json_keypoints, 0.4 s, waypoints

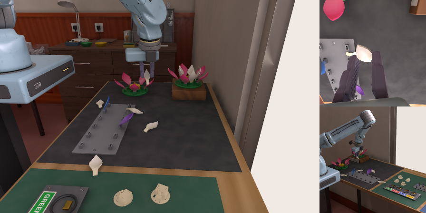R 527 55 120, -3 16 -99, 98 21 1, 21. Camera 609 -618 324, -6 90 -44, 100 7 0
{"arm": {"points": [530.6, 35.4, 238.0, 507.5, 50.3, 119.4, 547.2, 58.9, 119.7]}}

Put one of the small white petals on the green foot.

{"arm": {"points": [518.2, 63.3, 226.6, 481.2, 91.4, 114.8, 506.9, 109.0, 115.1]}}
